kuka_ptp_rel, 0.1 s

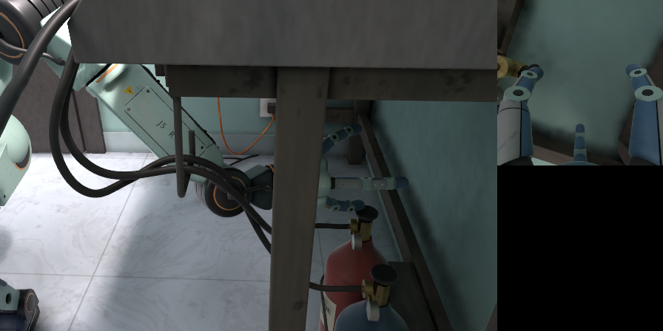R joints -70 99 38 -55 -49 30, 22 821 465, -37 92 -10, 10 15 98, 140, tips 0 -70 150, 71 41 147, -71 41 147. Torso joints 10. Camera 690 651 884, -85 -4 -52, -4 100 0

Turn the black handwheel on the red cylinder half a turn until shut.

PTP_REL {A1 -0.32, A2 0.60, A3 -1.06, A4 0.65, A5 0.49, A6 -0.06}
GRIP(142.1)
SET_thumb({thumb_x 0.0, thumb_y -0.3, thumb_z -1.2})
